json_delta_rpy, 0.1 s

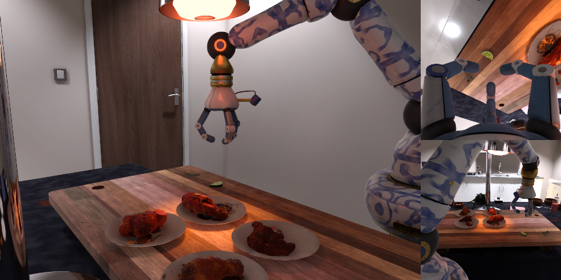R 404 -371 216, 0 1 -100, 98 19 0, 39, tips 0 -31 134, 22 13 132, -22 13 132. Camera 956 288 377, -60 -78 -18, -79 61 0

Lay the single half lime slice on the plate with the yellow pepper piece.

{"arm": {"position": {"x": 0.0, "y": -0.7, "z": -8.4}, "rotation": {"roll": -0.2, "pitch": 0.2, "yaw": -3.8}, "grip": 0.28}}
